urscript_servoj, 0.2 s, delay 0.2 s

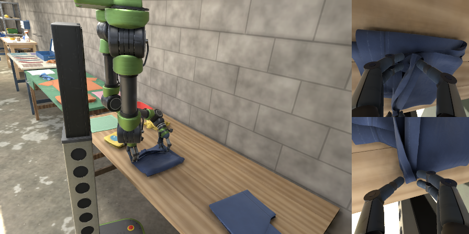R joints -75 0 74 18 -52 139, 171 147 37, 7 -21 -98, 28 -93 22, 25, tips 0 -21 144, 12 21 146, -12 21 146. L joints 17 -8 77 55 -75 76, 402 198 40, 7 -21 -98, 35 -91 22, 25, tips 0 21 144, 12 -21 146, -12 -21 146. Torso joints 833. Base. Camera -70 -1042 850, 36 84 -39, 93 -37 7
servoj([-1.3053, 0.0085, 1.2856, 0.3108, -0.9011, 2.4322]) # right
rq_move(204) # right
set_thumb([0.000, -0.021, 0.144]) # right
set_index([0.012, 0.021, 0.146]) # right
set_middle([-0.012, 0.021, 0.146]) # right
servoj([0.2999, -0.1346, 1.3436, 0.9653, -1.3075, 1.3217]) # left
rq_move(205) # left
set_thumb([0.000, 0.021, 0.144]) # left
set_index([0.012, -0.021, 0.146]) # left
set_middle([-0.012, -0.021, 0.146]) # left
set_torso([0.833])
set_base([0.000, 0.000, 0.0000])

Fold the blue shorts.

servoj([-1.2848, -0.0181, 1.3156, 0.3779, -0.8649, 2.3725]) # right
rq_move(168) # right
set_thumb([0.000, -0.030, 0.145]) # right
set_index([0.012, 0.029, 0.146]) # right
set_middle([-0.012, 0.030, 0.146]) # right
servoj([0.2655, -0.1474, 1.3869, 0.8943, -1.2832, 1.3837]) # left
rq_move(166) # left
set_thumb([0.000, 0.031, 0.146]) # left
set_index([0.012, -0.030, 0.146]) # left
set_middle([-0.012, -0.030, 0.147]) # left
set_base([0.000, 0.000, 0.0001])
